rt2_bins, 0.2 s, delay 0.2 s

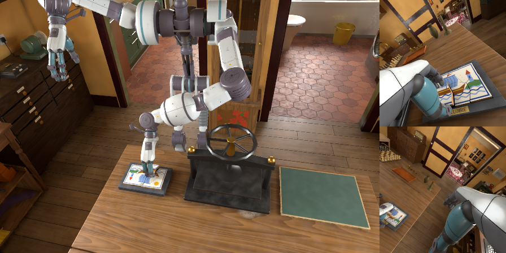R 560 -408 580, 0 0 -100, 100 0 0, 119, tips 21 -14 152, 30 130 154, 6 130 155. L 655 -118 64, 1 0 -100, -99 -12 -1, 56, tips 22 -19 153, 30 -95 154, 6 -95 154. Base. Camera 1468 242 1098, -73 -13 -67, -12 99 -6

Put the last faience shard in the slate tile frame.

0 128 128 128 128 128 128 0 128 128 128 128 128 128 128 128 128 128 128 125 128 128 128 167 128 128 128 128 128 128 128 128 128 128 128 128
